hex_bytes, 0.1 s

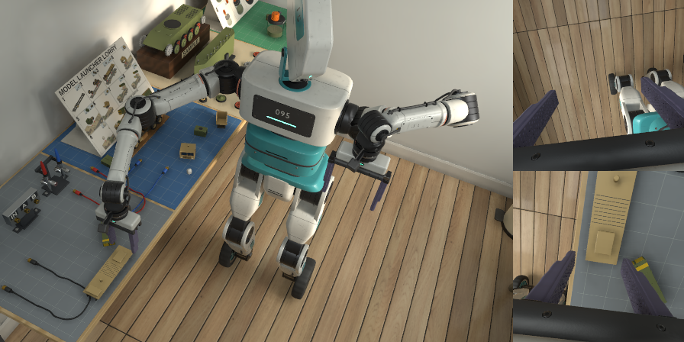R -313 1337 872, 0 100 -1, -92 0 39, 71. L 345 1006 848, 0 100 -1, -91 0 41, 128. Base. Camera 2191, 6 74 67, 100 -9 0

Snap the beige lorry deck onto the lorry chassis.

80080080080080080072680080080080080080000092B8017F8
